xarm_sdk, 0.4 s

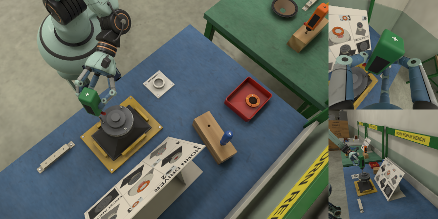R 374 -196 1160, 42 -84 -34, -90 -43 -4, 36, tips 0 -37 146, 14 15 143, -13 16 142. Base. Camera 769 -290 1909, -27 29 -92, 71 70 1
arm.set_servo_cartesian([373.5, -196.3, 1160.5, -172.6, -69.8, -71.5])
arm.set_gripper_position(214)
arm.move_thumb(0.0, -36.6, 146.2)
arm.move_index(13.8, 15.0, 142.5)
arm.move_middle(-13.3, 15.7, 142.1)
base.move(0.0, 0.0, 0.0)

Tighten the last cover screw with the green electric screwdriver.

arm.set_servo_cartesian([374.1, -186.0, 1190.6, -173.4, -69.7, -72.2])
arm.set_gripper_position(124)
arm.move_thumb(0.0, -12.2, 138.5)
arm.move_index(5.3, 1.0, 135.6)
arm.move_middle(-2.0, 2.4, 134.1)
